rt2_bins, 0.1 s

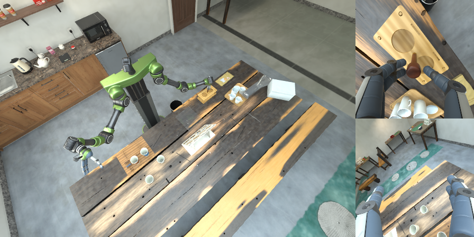R 579 -656 825, 84 -20 -51, -42 -83 -37, 126, tips 0 -75 146, 12 74 147, -12 74 147. L 285 828 200, 1 -1 -100, -69 72 -1, 35, tips 0 27 145, 12 -26 147, -12 -26 146. Base. Camera 1106 -255 1850, -39 25 -89, 63 77 -6

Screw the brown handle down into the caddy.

0 128 128 128 128 128 128 0 128 128 128 128 128 128 128 128 128 128 128 128 129 128 140 184 128 128 128 128 128 128 128 128 128 128 128 128
